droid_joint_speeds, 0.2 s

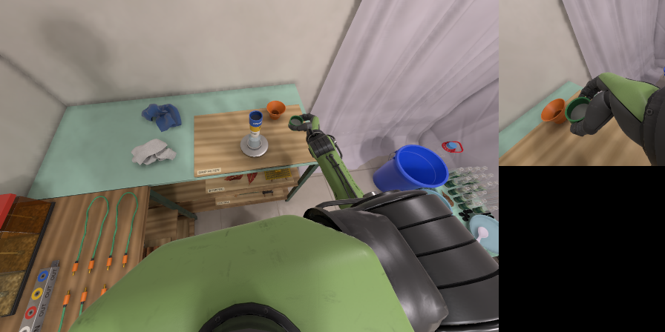R joints -6 30 105 -40 101, 548 -328 141, 72 40 -57, 48 -87 0, 53, tips 15 12 124, 24 80 125, 6 81 125, -10 43 56. Torso joints 805. Base. Camera 110 -14 719, 43 -10 -90, -22 -98 0

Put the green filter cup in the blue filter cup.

[0.14, -0.18, 0.73, -0.85, -0.20, 0.60, 0.000, 0.000, 0.000, 0.000, 0.000, 0.000, 0.000, 0.000, 0.000, 0.000, 0.000, 0.000, 0.000, 0.000, 0.000, 0.00]
